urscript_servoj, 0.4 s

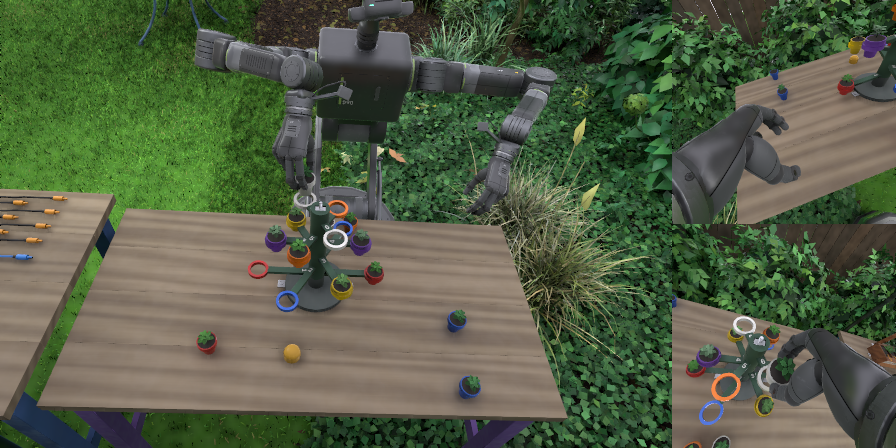R joints 134 36 -101 90 -95 79 -103, 602 -157 345, 6 19 -98, 94 -33 -1, 41, tips 15 18 124, 24 74 125, 7 74 125, -10 43 56, -22 42 50. L joints 124 84 -110 118 90 -49 44, 483 303 181, 0 -42 -91, -100 -1 0, 61, tips 15 -9 125, 24 -84 126, 6 -84 126, -10 -40 66, -21 -39 60. Torso joints 175. Base. Camera 1329 -135 998, -67 5 -74, 0 100 7
servoj([2.3332, 0.6348, -1.7609, 1.5643, -1.6638, 1.3716, -1.7982]) # right
rq_move(147) # right
set_thumb([0.015, 0.018, 0.124]) # right
set_index([0.024, 0.074, 0.125]) # right
set_middle([0.007, 0.074, 0.125]) # right
set_ring([-0.010, 0.043, 0.056]) # right
set_little([-0.022, 0.042, 0.050]) # right
servoj([2.1579, 1.4632, -1.9155, 2.0528, 1.5641, -0.8487, 0.7671]) # left
rq_move(94) # left
set_thumb([0.015, -0.009, 0.125]) # left
set_index([0.024, -0.084, 0.126]) # left
set_middle([0.006, -0.084, 0.126]) # left
set_ring([-0.010, -0.040, 0.066]) # left
set_little([-0.021, -0.039, 0.060]) # left
set_torso([0.175])
set_base([0.000, 0.000, 0.0000])

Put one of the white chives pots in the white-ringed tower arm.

servoj([2.3222, 0.6268, -1.7638, 1.5582, -1.6751, 1.3589, -1.7926]) # right
rq_move(187) # right
set_thumb([0.016, 0.030, 0.122]) # right
set_index([0.024, 0.067, 0.124]) # right
set_middle([0.006, 0.068, 0.123]) # right
set_little([-0.021, 0.041, 0.051]) # right
servoj([2.1580, 1.4638, -1.9156, 2.0527, 1.5648, -0.8482, 0.7660]) # left
set_thumb([0.015, -0.008, 0.125]) # left
set_index([0.024, -0.085, 0.126]) # left
set_middle([0.006, -0.085, 0.126]) # left
set_base([0.000, 0.000, 0.0001])
